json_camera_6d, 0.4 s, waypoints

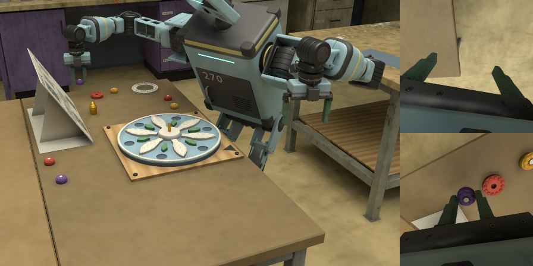R -537 -237 2097, -1 89 45, 97 -9 21, 35. L 309 -40 1382, -1 89 46, 99 -5 11, 110. Base. Camera 835, 1 -89 -46
{"right": {"position": [-0.537, -0.237, 2.097], "rotation": [-0.229, -0.437, 0.870, 0.973, -0.094, 0.209], "gripper": 0.035}, "left": {"position": [0.309, -0.040, 1.382], "rotation": [-0.125, -0.453, 0.883, 0.992, -0.050, 0.115], "gripper": 0.110}, "base": [0.000, 0.000, 0.000]}

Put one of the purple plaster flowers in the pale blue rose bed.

{"right": {"position": [-0.420, -0.204, 2.011], "rotation": [-0.171, -0.448, 0.877, 0.985, -0.067, 0.157], "gripper": 0.031}, "left": {"position": [0.310, -0.040, 1.382], "rotation": [-0.125, -0.453, 0.883, 0.992, -0.050, 0.115], "gripper": 0.110}, "base": [0.000, 0.000, 0.000]}
